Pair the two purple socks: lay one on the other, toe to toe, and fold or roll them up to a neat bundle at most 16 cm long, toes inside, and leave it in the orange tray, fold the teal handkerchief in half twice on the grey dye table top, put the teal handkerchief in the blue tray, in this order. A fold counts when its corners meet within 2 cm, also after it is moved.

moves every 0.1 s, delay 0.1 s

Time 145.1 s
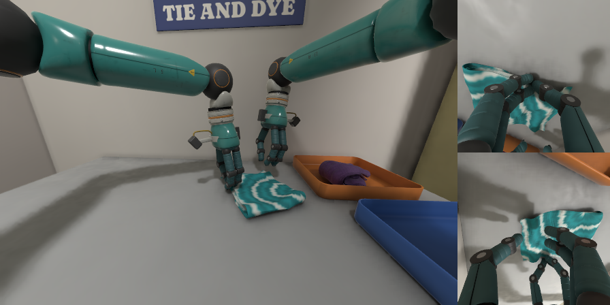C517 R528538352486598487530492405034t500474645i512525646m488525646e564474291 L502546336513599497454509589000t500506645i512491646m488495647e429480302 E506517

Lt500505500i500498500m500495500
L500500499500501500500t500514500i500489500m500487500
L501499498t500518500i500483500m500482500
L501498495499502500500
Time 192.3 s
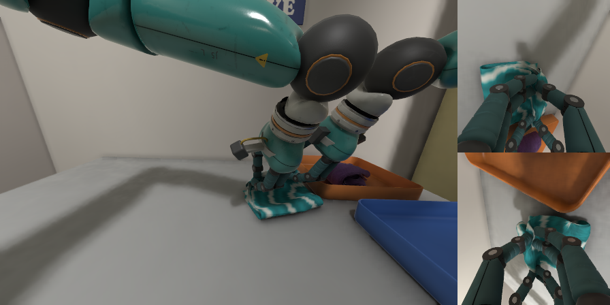C517 R540540331472584547525553419000t500489645i512507646m488504647e618473264 L518538323489582556475443578000t500511646i512497646m488498647e454469303 E506517

R500500500
L500500500
hold
R500500501 L500501500
R499501502 L498502501500500501500
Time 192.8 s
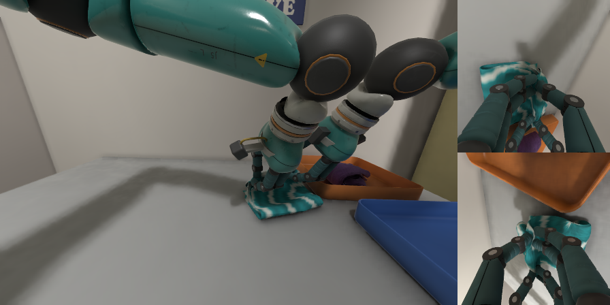C517 R540540331472584547525554419000t500489645i512507646m488504647e618473264 L518538323489582556475443578000t500511646i512497646m488498647e454469303 E506517

R497503503499500499500 L497503503499500501500
R496505504497500499500 L496505504497500500500
R496506504494500498500 L496507504494500498500
R498506502490500497500 L497507502491500497500
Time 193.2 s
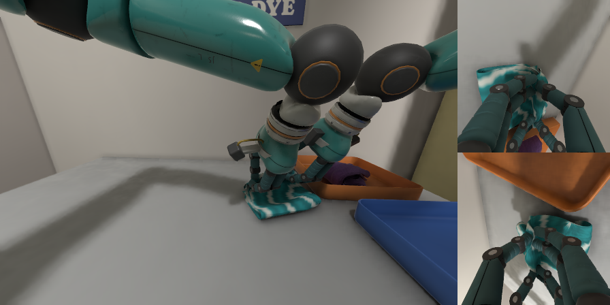C517 R539542332472585544525551418000t500489645i512507646m488504647e616473266 L517540324488584554476445580000t500511646i512497646m488498647e453469303 E506517

R499506500487500496500 L498506500488500496500
R500506499486500496500 L499506499486500496500
R500505499486500496500 L500505500486500496500
R500505500486500495500 L500504499486500495500
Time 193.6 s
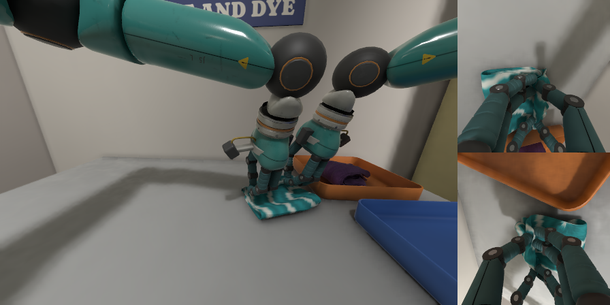C517 R539545332478595524528530409000t500489645i512507646m488504647e609472273 L517543324494594535473465590000t500511646i512497646m488498647e447472303 E506517

R500504500486500495500 L500504499486500495500
R500504499486500496500 L499504500486500496500
R500503500489500497500 L500504499488500497500
R500502500492500497500 L500503499492500497500
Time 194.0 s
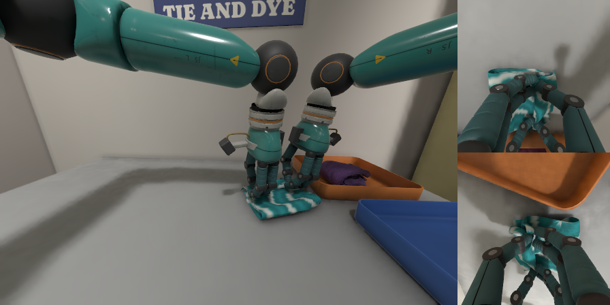C517 R539546331483598507529511405000t500489645i512507646m488504647e603473277 L517545323499599517471483594000t500511646i512497646m488498647e444475303 E506517

R500501499495500498500 L500502499496500498500
hold
L500500500499500500500
hold
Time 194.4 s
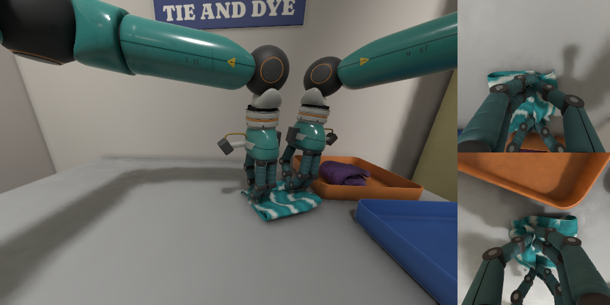C517 R539547331486599501530505405000t500489645i512507646m488504647e600473279 L517546323502599512471489595000t500510646i512497646m488498647e443476303 E506517

hold
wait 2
R501501501
hold
hold
